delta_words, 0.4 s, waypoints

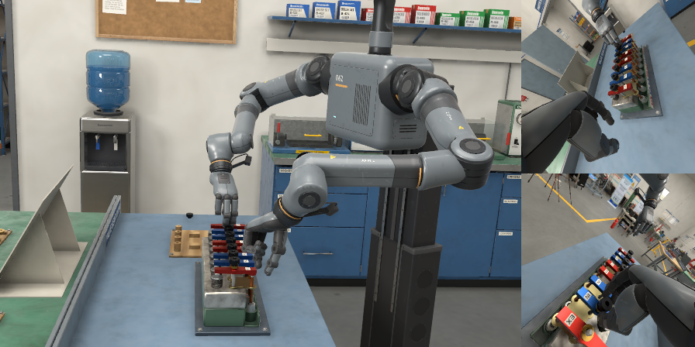R -66 541 1692, -2 100 1, 22 1 -98, 24, tips 16 26 123, 25 68 125, 6 67 124, -13 41 65. L 30 502 1263, -13 98 -11, 66 0 -75, 13, tips 16 -26 123, 25 -67 125, 6 -43 74, -13 -40 67. Base. Camera 719, 1 23 97, 100 -5 0

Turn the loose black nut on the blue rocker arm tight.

R right 1 up 1 near 1 ccw 6 tipright 1 open 1t501499500i500500500m500501500r500500501 L right 0 tipaway 0 open 1t500500500i500500500m500500500r500500500 B500500500
